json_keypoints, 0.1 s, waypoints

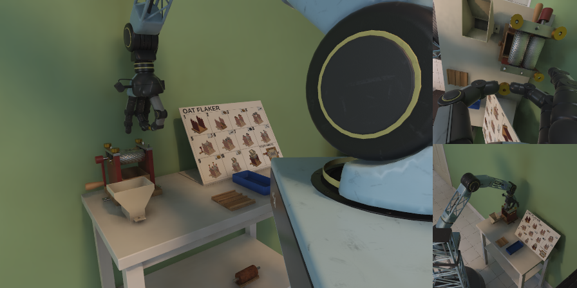R 507 -570 1015, -2 0 -100, 76 -65 -1, 18, tips 0 -23 158, 30 95 176, 0 18 160, -30 94 176. Base. Camera 216 295 1155, 9 -97 -22, -100 -9 -4
{"arm": {"points": [509.3, -569.7, 1134.6, 492.7, -557.3, 1014.9, 521.2, -582.0, 1014.3], "thumb": [0.0, -22.6, 157.7], "index": [30.3, 95.4, 175.9], "middle": [0.0, 18.4, 159.8], "ring": [-30.3, 94.4, 176.1]}, "base": [0.0, 0.0, 0.000]}

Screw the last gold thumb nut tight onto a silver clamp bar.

{"arm": {"points": [512.5, -564.2, 1131.3, 503.8, -554.1, 1011.5, 516.6, -573.0, 1011.2], "thumb": [0.0, -17.0, 155.6], "index": [30.3, 95.1, 176.1], "middle": [0.0, 9.9, 155.8], "ring": [-30.3, 95.2, 176.0]}, "base": [-0.1, 0.0, 0.000]}
